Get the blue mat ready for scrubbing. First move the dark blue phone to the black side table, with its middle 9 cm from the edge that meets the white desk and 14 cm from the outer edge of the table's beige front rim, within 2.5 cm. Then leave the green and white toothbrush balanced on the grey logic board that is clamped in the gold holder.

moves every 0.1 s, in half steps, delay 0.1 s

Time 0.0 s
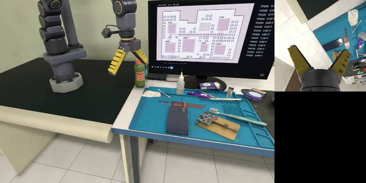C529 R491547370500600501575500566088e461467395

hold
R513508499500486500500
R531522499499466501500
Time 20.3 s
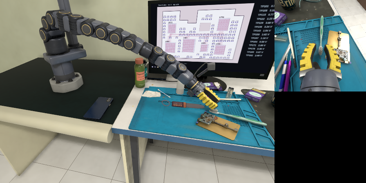C529 R567587376569555453443500418024e491535410

hold
hold
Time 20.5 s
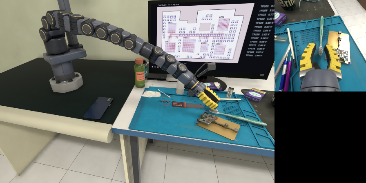C529 R567587376568555453443500418024e492535410

hold
R497508497499498499495
R498518494497496500500
R498524494
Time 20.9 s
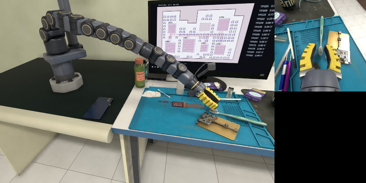C529 R567587376569555453443500418023e491536410

R501524501
R501520501
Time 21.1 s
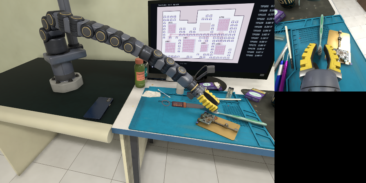C529 R567590375569555453444499417021e491538410

R502512506
R505506506
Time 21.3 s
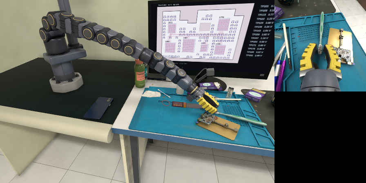C529 R567592375569555453444499417021e491541410

R508502509
R507500507
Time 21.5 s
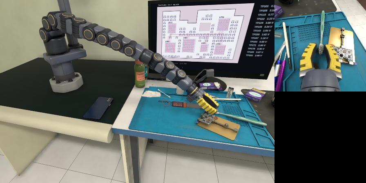C529 R567593376569555453444499417021e492541411

R503502503
hold
